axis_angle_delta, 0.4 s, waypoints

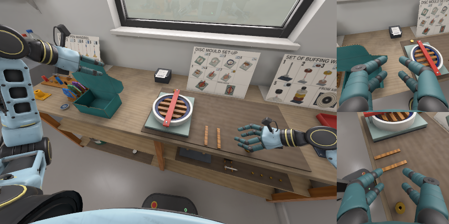R 411 -286 103, 34 60 -72, 87 -49 0, 40, tips 19 -28 131, 19 28 131, -19 28 131, -19 -28 131. L 521 349 333, 72 -27 -64, -35 -94 0, 24, tips 19 20 131, 19 -20 131, -19 -20 131, -19 20 131. Base. Camera 130 9 558, 65 8 -76, 12 -99 0

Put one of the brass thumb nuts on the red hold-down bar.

right position: -0.9 -6.2 -1.8; rotation: -0.14 0.09 -0.99 8.6; gripper: 4.0; thumb: 0.0 0.0 0.0; index: 0.0 0.0 0.0; middle: 0.0 0.0 0.0; ring: 0.0 0.0 0.0
left position: 0.0 0.0 0.0; rotation: 0.57 0.09 0.82 0.1; gripper: 2.4; thumb: 0.0 0.0 0.0; ring: 0.0 0.0 0.0
base: 0.0 0.0 0.0
